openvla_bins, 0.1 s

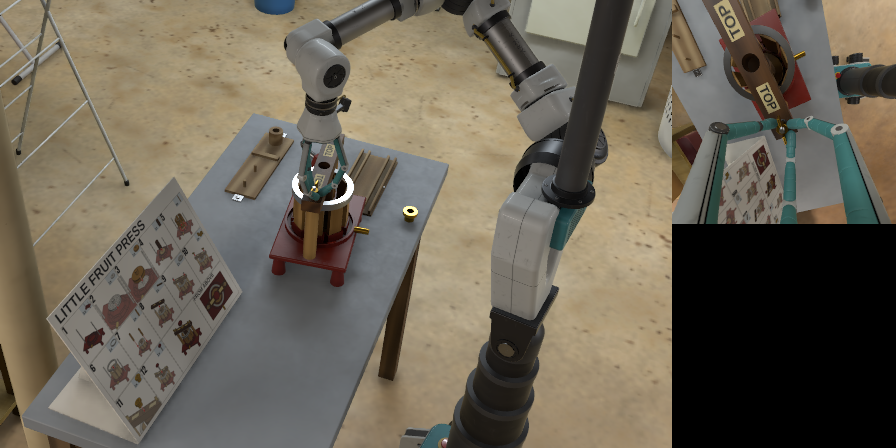R -43 -67 1798, -7 75 66, 40 63 -67, 17, tips 0 -18 199, 11 5 199, -2 14 198. Base. Camera 1378, 7 -75 -66

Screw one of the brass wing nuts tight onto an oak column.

128 127 128 129 116 117 29 128 127 128 129 129 128 128 129 127 128 128 128
